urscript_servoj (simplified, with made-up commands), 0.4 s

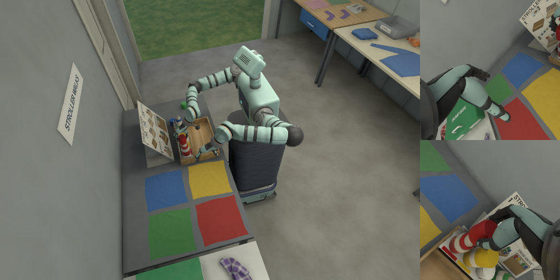R joints 86 20 -63 89 80 -110 110, 518 76 230, 0 -1 -100, 100 10 0, 40, tips 14 14 104, 17 66 105, 3 67 105. L joints 30 125 -10 117 127 -66 48, 414 380 396, 0 0 -100, -100 0 0, 81, tips 13 10 103, 18 -89 104, 3 -90 105. Torso joints 274. Base. Camera 499 1064 1356, -10 -63 -77, -97 23 -7
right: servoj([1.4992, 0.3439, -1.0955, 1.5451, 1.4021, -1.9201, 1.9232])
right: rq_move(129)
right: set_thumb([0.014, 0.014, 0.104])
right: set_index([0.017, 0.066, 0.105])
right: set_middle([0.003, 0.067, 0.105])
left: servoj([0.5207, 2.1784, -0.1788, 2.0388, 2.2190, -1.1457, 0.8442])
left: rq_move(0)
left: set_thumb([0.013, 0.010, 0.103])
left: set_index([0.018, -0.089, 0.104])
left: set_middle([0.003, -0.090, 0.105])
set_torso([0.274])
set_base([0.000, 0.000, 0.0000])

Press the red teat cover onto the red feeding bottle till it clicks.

right: servoj([1.4838, 0.3395, -1.1052, 1.5446, 1.3795, -1.9050, 1.9209])
right: rq_move(176)
right: set_thumb([0.015, 0.038, 0.098])
right: set_index([0.017, 0.051, 0.102])
right: set_middle([0.003, 0.058, 0.103])
left: servoj([0.5233, 2.1779, -0.1823, 2.0381, 2.2194, -1.1450, 0.8421])
set_base([0.000, 0.000, 0.0001])
